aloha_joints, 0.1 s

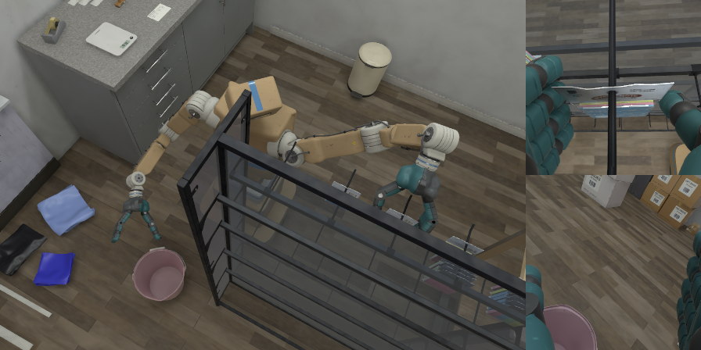R joints 6 33 100 86 -33 13, 630 -264 693, 81 54 -23, 59 -72 38, 156, tips 0 -96 181, 43 93 184, 14 93 184, -14 93 184, -43 93 184. L joints 40 136 48 -54 103 -115, 333 646 1365, 71 5 -70, 0 -100 -7, 102, tips 0 65 180, 43 -62 183, 14 -62 183, -14 -62 183, -43 -62 183. Torso joints 299. Camera 895 418 2385, -44 -17 -88, -46 88 6
[0.699, 2.367, 0.831, -0.942, 1.796, -2.002, 0.65, 0.000, 0.065, 0.180, 0.043, -0.062, 0.183, 0.014, -0.062, 0.183, -0.014, -0.062, 0.183, -0.043, -0.062, 0.183, 0.109, 0.573, 1.740, 1.501, -0.581, 0.220, 1.00, 0.000, -0.096, 0.181, 0.043, 0.093, 0.184, 0.014, 0.093, 0.184, -0.014, 0.093, 0.184, -0.043, 0.093, 0.184, 0.299]

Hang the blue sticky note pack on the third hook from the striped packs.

[0.787, 2.368, 0.826, -0.975, 1.822, -1.994, 0.75, 0.000, 0.075, 0.180, 0.043, -0.072, 0.183, 0.014, -0.072, 0.183, -0.014, -0.072, 0.183, -0.043, -0.072, 0.183, 0.109, 0.573, 1.742, 1.501, -0.580, 0.220, 1.00, 0.000, -0.096, 0.181, 0.043, 0.093, 0.184, 0.014, 0.093, 0.184, -0.014, 0.093, 0.184, -0.043, 0.093, 0.184, 0.299]
